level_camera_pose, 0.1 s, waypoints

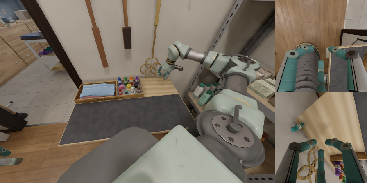R 205 434 600, -5 95 32, -80 15 -58, 27, tips 0 -22 147, 19 11 146, -18 10 146. L -458 400 41, -11 98 14, -58 -18 80, 48, tips 0 32 147, 27 -16 147, -28 -16 147. Base. Head -36 46. Camera 546, 0 72 69, 100 0 0
R551609400495595532420515442027t500500500i500500500m500500500 L386600260489598514442482580048t500500500i500500500m500500500 B500500500 E500500

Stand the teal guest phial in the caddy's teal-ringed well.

R565610411496595531420515442028t500499500m499500500 L385600260489598514442482579048m501502500 E502500
